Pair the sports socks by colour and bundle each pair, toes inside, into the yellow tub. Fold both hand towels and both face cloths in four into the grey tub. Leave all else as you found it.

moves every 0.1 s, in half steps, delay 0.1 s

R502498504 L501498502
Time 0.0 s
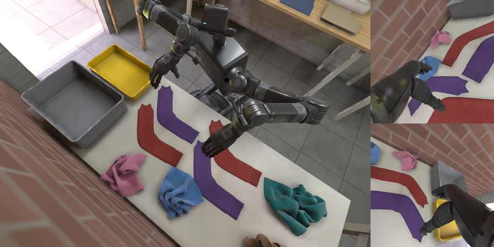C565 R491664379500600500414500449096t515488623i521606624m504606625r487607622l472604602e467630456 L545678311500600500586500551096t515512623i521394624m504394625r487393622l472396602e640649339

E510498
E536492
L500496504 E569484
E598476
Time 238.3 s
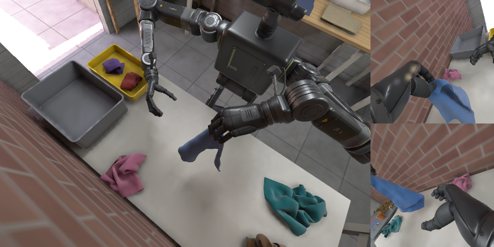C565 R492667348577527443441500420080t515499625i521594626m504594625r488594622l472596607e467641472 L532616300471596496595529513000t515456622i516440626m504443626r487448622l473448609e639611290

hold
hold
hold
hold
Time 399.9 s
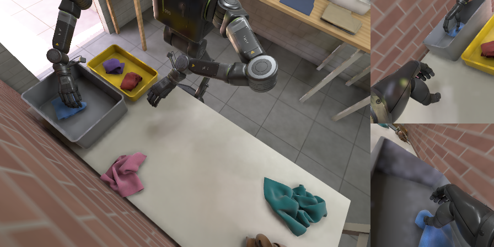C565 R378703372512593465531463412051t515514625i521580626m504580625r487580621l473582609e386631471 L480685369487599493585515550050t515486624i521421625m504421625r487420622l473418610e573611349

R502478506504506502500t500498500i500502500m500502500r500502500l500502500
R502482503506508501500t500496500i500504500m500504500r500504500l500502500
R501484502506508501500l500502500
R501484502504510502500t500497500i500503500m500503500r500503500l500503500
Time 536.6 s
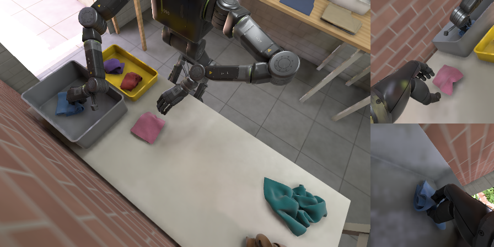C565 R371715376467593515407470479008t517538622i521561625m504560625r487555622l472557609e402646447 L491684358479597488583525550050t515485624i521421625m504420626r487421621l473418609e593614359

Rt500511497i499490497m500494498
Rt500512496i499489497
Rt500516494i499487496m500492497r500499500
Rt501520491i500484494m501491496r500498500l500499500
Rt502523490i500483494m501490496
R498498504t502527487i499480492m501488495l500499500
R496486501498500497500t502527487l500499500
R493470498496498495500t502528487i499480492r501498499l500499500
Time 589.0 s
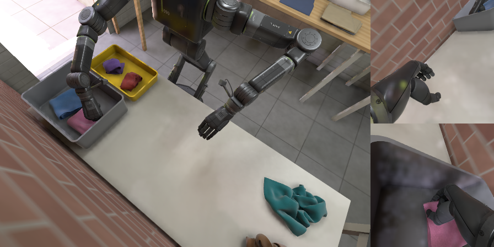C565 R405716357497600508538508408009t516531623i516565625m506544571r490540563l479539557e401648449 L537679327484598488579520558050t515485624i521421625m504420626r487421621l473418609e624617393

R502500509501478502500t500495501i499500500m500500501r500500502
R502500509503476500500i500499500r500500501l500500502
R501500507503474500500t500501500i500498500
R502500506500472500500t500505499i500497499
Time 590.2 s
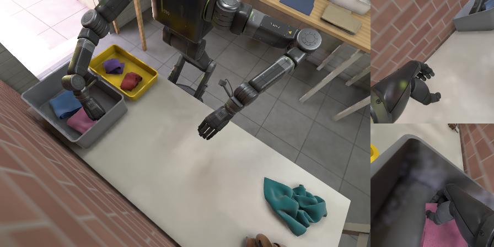C565 R406716359493599508567510426007t515531623i516562624m506543571r490540563l479539557e405647444 L537679327484598488579520558050t515485624i521421625m504420626r487421621l473418609e624617393

R500494500499498498500t500496501i499504501m500500502r500500502l500500502
R502490499t500494501i499505501
R503488500498498497500m500500502r500500502l500500502
R503486500t500495500i500503500m500500502
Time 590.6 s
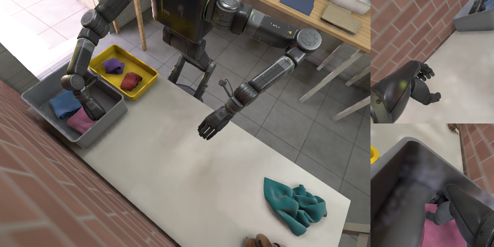C565 R407715358494600507568510427013t515527624i515567625m506543573r490540565l479539559e405647444 L537679327484598488579520558050t515485624i521421625m504420626r487421621l473418609e624617393

R500488500496498498500t500498500r500500501
R502484499495498497500t500498500i500502500
R503484500495498497500i500503500
R503482500498498497500t500499500
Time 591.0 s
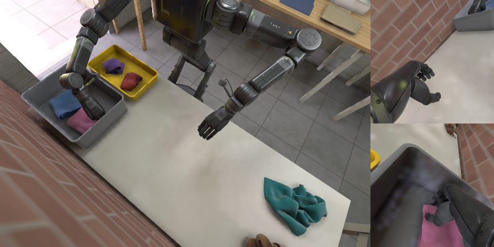C565 R407712358496600504569506428018t515524624i515569625m506543574r490540566l479539559e404647445 L537679327484598488579520558050t515485624i521421625m504420626r487421621l473418609e624617393

R501480502498500497500t500498500i500502500
R495470504498504497500e483486514
R489464509498508497500t500497500i500502500e476484524
R483456514496514498500t500498500e468482533
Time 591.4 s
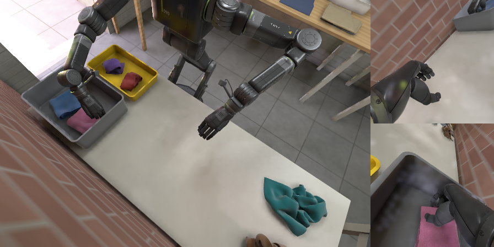C565 R407708358498600503568504427021t515522624i515572625m506543574r490540566l479539559e401646447 L537679327484598488579520558050t515485624i521421625m504420626r487421621l473418609e624617393

R482452519496518498500t500498500i499502500
R484450518498522497500
R488452514498524497500t500498500i500502500
R493456508496524498500
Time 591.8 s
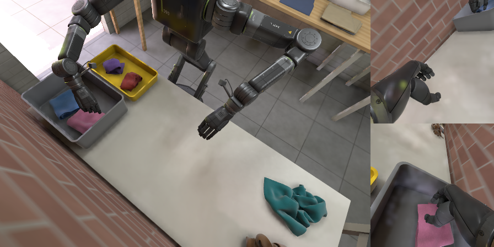C565 R404698361500600501557501418024t515520624i515574625m506543574r490540566l479539559e394642454 L537679327484598488579520558050t515485624i521421625m504420626r487421621l473418609e624617393

R498460507496524498500
R502462506496524498500
R503464508495524497500t501499500i500501500
R505464509495526497500
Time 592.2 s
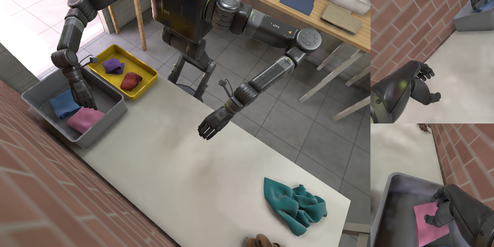C565 R404690362501600498542498409026t515519624i515575625m506543574r490540566l479539559e390639460 L537679327484598488579520558050t515485624i521421625m504420626r487421621l473418609e624617393

R506464511495528497500t500498500i500501500
R507464512493528498500i500501500
R510468513494528499500i500501500
R511468514494530499500t500499500i500501500e487482523
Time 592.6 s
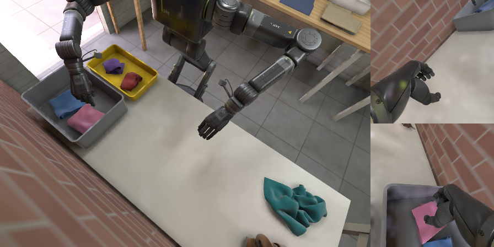C565 R405683364502600493523493403028t515517624i515576625m506543574r490540566l479539559e386637466 L537679327484598488579520558050t515485624i521421625m504420626r487421621l473418609e624617393

R511470514494532499500t500499500i500501500
R514470515492534499500i500501500
R515472516492534499500t500499500i500502500
R518474516492536499500t500499500i500501500
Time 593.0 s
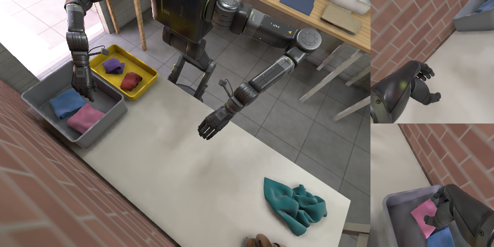C565 R408677366500599488500488401029t515516624i515578625m506543574r490540566l479539559e384634471 L537679327484598488579520558050t515485624i521421625m504420626r487421621l473418609e624617393

R518474516493536501500t500498500i500501500
R520476515491538502500i500501500
R520478515491536502500
R511486511496524501500
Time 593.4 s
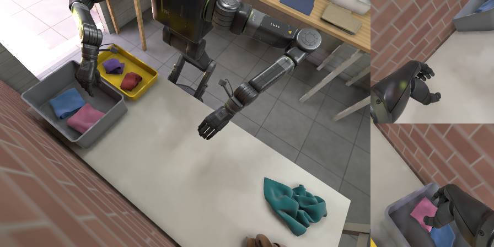C565 R412672369495598482474481405032t515514624i515579625m506543574r490540566l479539559e384636472 L537679327484598488579520558050t515485624i521421625m504420626r487421621l473418609e624617393

hold
R498498501500502500500
hold
hold
hold
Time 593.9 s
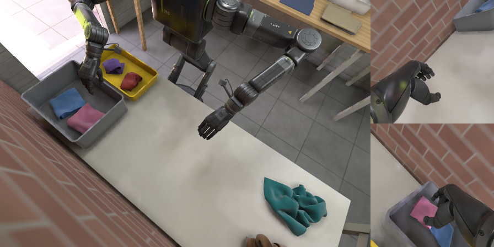C565 R413671370493598481467480408032t515514624i515579625m506543574r490540566l479539559e385637471 L537679328484598488579520558050t515485624i521421625m504420626r487421621l473418609e624617393

hold
R500500500
R500502500
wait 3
R490522487506486498500t500499500i500501500
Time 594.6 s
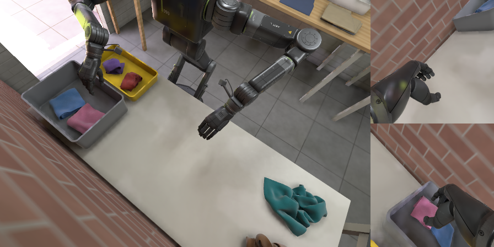C565 R413671370493598481467480408032t515514624i515579625m506543574r490540566l479539559e385637471 L537679327484598488579520558050t515485624i521421625m504420626r487421621l473418609e624617393

R481546472512474496500t500498500i500502500e501494489
R477556464515470496500
R478554466513470497500t500498500i500502500
R481554469513470497500t500498500i500502500
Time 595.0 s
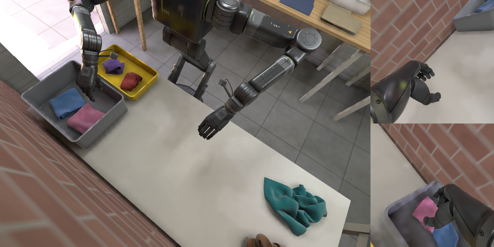C565 R410679365497599488481487403034t515513624i515581625m506543574r490540566l479539559e386636468 L537679328484598488579520558050t515485624i521421625m504420626r487421621l473418609e624617393

R481550472512474499500t500498500i500502500
R483546472510476500500
R486546476510478500500t500498500i500502500
R487544480508482501500
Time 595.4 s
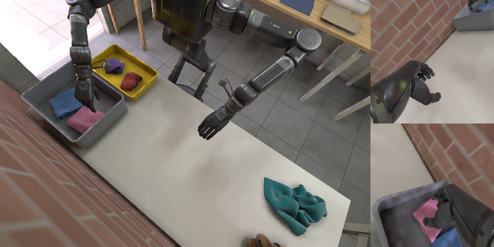C565 R407690359500600497500497400037t515511624i515583625m506543574r490540566l479539559e389637461 L537679327484598488579520558050t515485624i521421625m504420626r487421621l473418609e624617393

R488542484507484499500t500498500i500502500
R490540487506486501500t500498500i500502500
R493536491506490501500t500497500i500502500
R495534494504492502500i500502500
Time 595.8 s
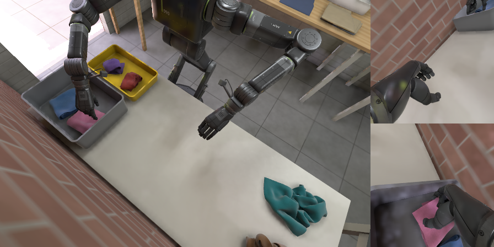C565 R405699355500600503512503401040t515509624i515585625m506543574r490540566l479539559e393640454 L537679327484598488579520558050t515485624i521421625m504420626r487421621l473418609e624617393

R496534495503496500500
R499534498503498500500
R498532501
R498530501
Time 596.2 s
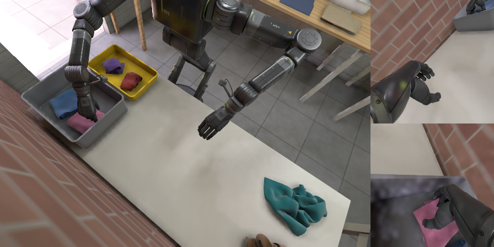C565 R404707354499600506516506401043t515507624i515587625m506543574r490540566l479539559e397643451 L537679327484598488579520558050t515485624i521421625m504420626r487421621l473418609e624617393

R497528502
R500522503500500500500
R498516504e503500495
R497510505
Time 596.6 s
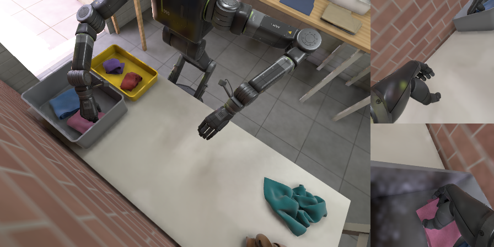C565 R404713354499600507516507402043t515507624i515587625m506543574r490540566l479539559e399646450 L537679327484598488579520558050t515485624i521421625m504420626r487421621l473418609e624617393

R492504506i500499500
R491502507498502501500
R492502506t500501500
R497504505
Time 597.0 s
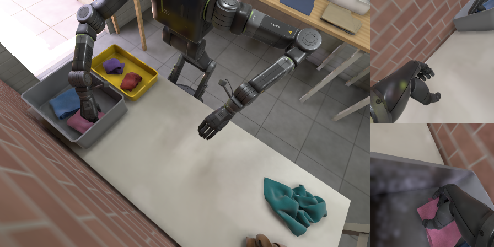C565 R403715354499600506516506401043t515506624i515586625m506543574r490540566l479539559e399646450 L537679327484598488579520558050t515485624i521421625m504420626r487421621l473418609e624616392

R498506504
R498508501499500498500
R500508503t500502500i500498500
R501506504500498500500t500504500i500494500m500500499
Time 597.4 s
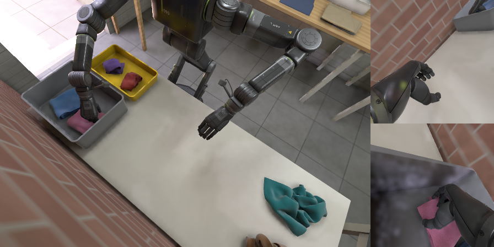C565 R402716355499600506515506401042t515507624i515586625m506543574r490540566l479539559e399647451 L537679327484598488579520558050t515485624i521421625m504420626r487421621l473418609e624616392

R501504507501494502500t501514499i501485499m500500497r500500498l500500498
R502504509503492500500t502526496i503473496r500500497
R502504509502492499500t503533492i504467492m500500497r500500497l501500497
R502502509502492499500t502523495i502479495m500500497r500500497
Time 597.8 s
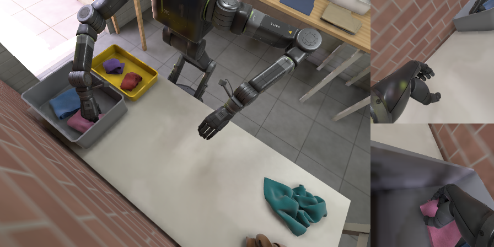C565 R403716355498600506518506402022t515520624i516571624m506543572r490540564l479539558e399647451 L537679327484598488579520558050t515485624i521421625m504420626r487421621l473418609e624616392

R501500507503492500500t500509499i500493499
R501498507501490502500t500501500i499501501m500500499r500500499
R501498507500490500500t499490502i498512503m500500502r500500502l500500502
Rt499483502i498518503m500501503
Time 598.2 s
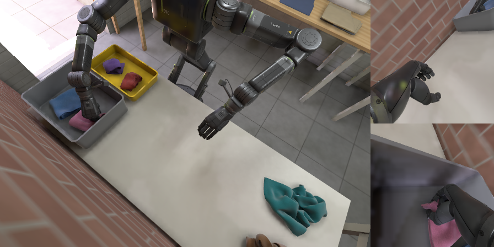C565 R403717357498600507525507403002t516534622i517558622m506543569r490540562l479539556e399647451 L537679327484598488579520558050t515485624i521421625m504420626r487421621l473418609e624616392

Rt499483502i498518502m500501503r500500502
Ri499516501m500500502r500500502l500500502
Rt500496501i499512501m500500502
Ri499509501m500499502r500500502
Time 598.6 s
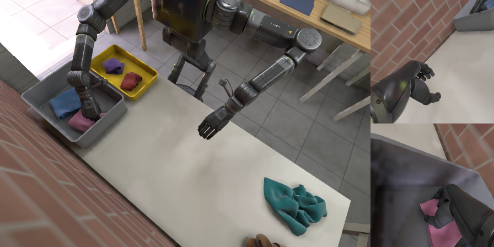C565 R403716357498600507527507404029t515516624i515575625m506544573r490540564l479539558e399647452 L537679328484598488579520558050t515485624i521421625m504420626r487421621l473418609e624616392

Rt500501500
Ri500505500
Ri500503500
R500504503503498500500t500502500i501498500
R501504504503494500500i501496500
R501504507503490500500t500504500i501495500
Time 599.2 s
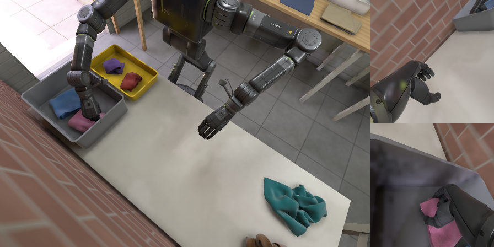C565 R403716357498600506527507404031t515516624i514581625m506543575r490540566l479539559e399647452 L537679328484598488579520558050t515485624i521421625m504420626r487421621l473418609e624616392

R502504509503488500500i500495500
R500504510503486500500t500504500i500495500
R500504510504484502500i500495500
R502504509504484502500t500504500i501495500
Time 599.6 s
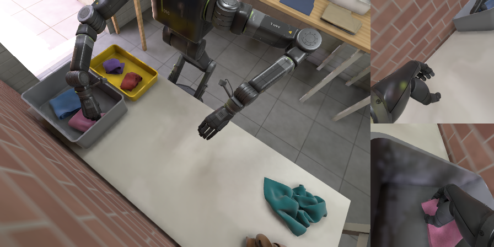C565 R403716358497600507535507407025t515520624i514577625m506543575r490540566l479539559e399648451 L537679327484598488579520558050t515485624i521421625m504420626r487421621l473418609e624616392

R502504509503484500500i501495500
R502504509503484500500i501495500
Rt500506499i501493499m500500499r500500499
R499504506503496500500t501516496i502484496m500500497r500500497l500500498
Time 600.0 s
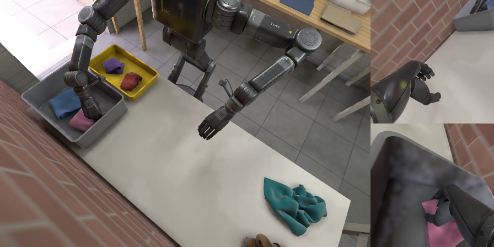C565 R404716359496600508546509411019t515523624i515572625m506543574r490540566l479539559e400648450 L537679327484598488579520558050t515485624i521421625m504420626r487421621l473418609e624616392

Rt502523493i503479494
Rt501516495i501486496m500500497r500500497l501500497
Rt500505499i500496500m500500497r500500497
Rt500502500i499500501m500500497l501501498
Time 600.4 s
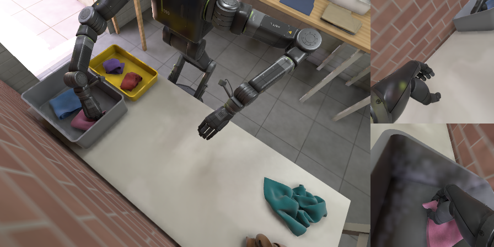C565 R404717360495600509547510412000t516535622i517558622m507543571r491540563l479539557e400648450 L537679327484598488579520558050t515485624i521421625m504420626r487421621l473418609e624616392

R498498501t500500501i500501501m500500497r500500497l500500498
R498498501i499502501m500500497l500500498
Rt500500501i499502501r499501498l500501498
Rt500499500i499502501m500501499l500501499
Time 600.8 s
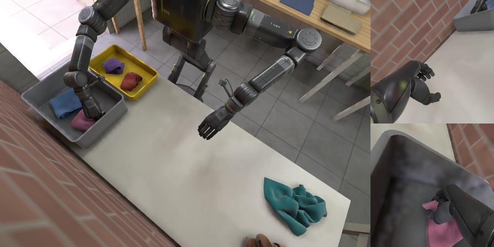C565 R404717360495599509547510412003t515534623i516560624m507543567r491540560l479539554e400648450 L537679327484598488579520558050t515485624i521421625m504420626r487421621l473418609e624616392

Rm500501502r499501501l500500501
Ri500502501m500500503r500501502l500499502
Rt500500501m500500504r500500503l500499503
R497498502493500498500t500500501r500500503
R498496504484500492500m499500502
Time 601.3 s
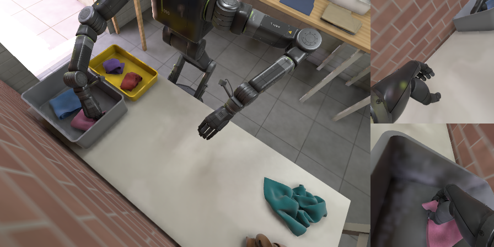C565 R404716360495600509547510412005t515532624i516561625m507544569r490541561l478540555e400648450 L537679327484598488579520558050t515485624i521421625m504420626r487421621l473418609e624616392

R498494507479500489500t500499500i499502500m499500502r500500502l501500501
R498492507477498487500m500500502r500500502l501500502
R498490501479496489500t500493500i499506500m500500502r500500502
R502492499483496491500t500495500i500505500m500500502r500500502l500500502
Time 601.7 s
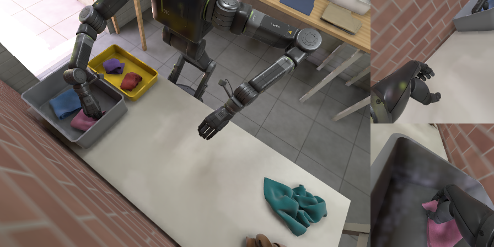C565 R404715360502600496548495412008t515531624i515564625m506544572r490541564l479539558e398651456 L537679327484598488579520558050t515485624i521421625m504420626r487421621l473418609e624616392

R505490493488496494500t500493500i500506500m500500502
R505486493496494498500t500499500i500501500
R505478493503494500500t500494500i500505500
R506468495505498503500t500490500i500510500
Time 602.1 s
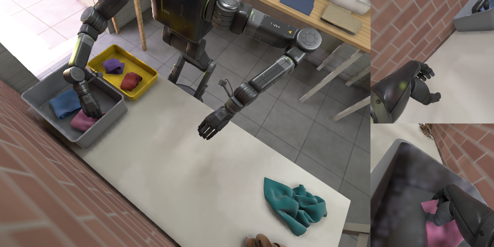C565 R404714358507599488550486415017t515525624i515570625m506544574r490541566l479539559e398653458 L537679327484598488579520558050t515485624i521421625m504420626r487421621l473418609e624616392

R503454498509506505500e481462495
R503444500515516506500
R501438502515522506500
R504440505512526506500i500499500
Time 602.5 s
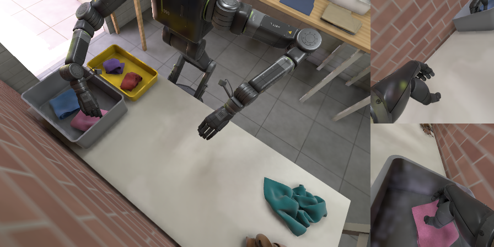C565 R405705358503600494547493412031t515515624i515579625m506544574r490541566l479539559e395646457 L537679327484598488579520558050t515485624i521421625m504420626r487421621l473418609e624617392

R502440506508528504500t501497500i500502500
R503442508503528500500t500499500i500501500
R505446509500530500500t500496500i500504500
R504446512500530500500t500499500i500501500
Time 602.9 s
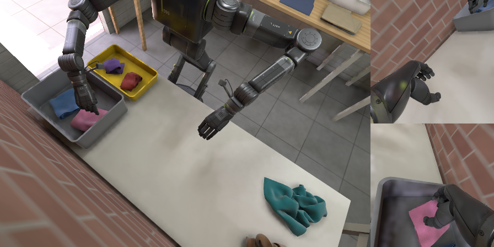C565 R406693359500600500530500404034t515513624i515580625m506544574r490541566l479539559e391638458 L537679327484598488579520558050t515485624i521421625m504420626r487421621l473418609e624617392

R505446513500532500500t500495500i500504500e484466512
R507448515502532499500t500499500i500501500
R510450515499534498500t500495500i500505500
R508452517499534498500t500499500i500501500
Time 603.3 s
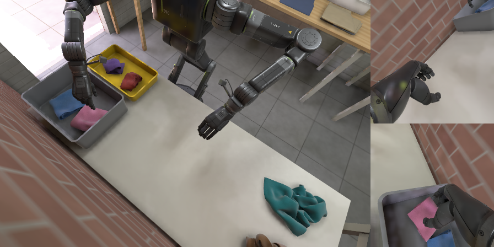C565 R407682361499600500507500400039t515510624i515584625m506544574r490541566l479539559e387632462 L537679327484598488579520558050t515485624i521421625m504420626r487421621l473418609e624616392

R509454521502536499500t500495500i500505500
R510456523502536499500
R507466515500526500500
R502484509500512500500
